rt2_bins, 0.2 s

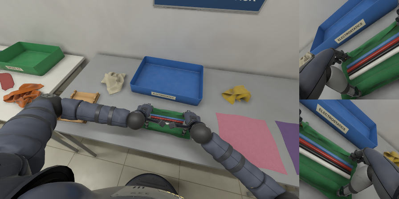R 451 -120 35, 10 5 -99, 99 -4 10, 90, tips 15 -5 125, 21 99 126, 4 100 126, -12 101 122, -28 101 104. L 458 76 35, 9 -5 -99, -99 5 -10, 90, tips 15 5 125, 21 -101 125, 4 -100 125, -13 -101 122, -28 -100 104. Base. Head 10 52. Camera 123 13 642, 61 11 -79, 17 -98 0

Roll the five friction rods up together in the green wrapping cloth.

0 126 128 128 128 128 128 46 128 133 130 128 126 129 128 128 128 128 123 128 127 123 130 126 128 128 128 128 128 38 128 123 129 128 131 129 128 129 128 128 132 128 128 132 130 128 128 128 128 128
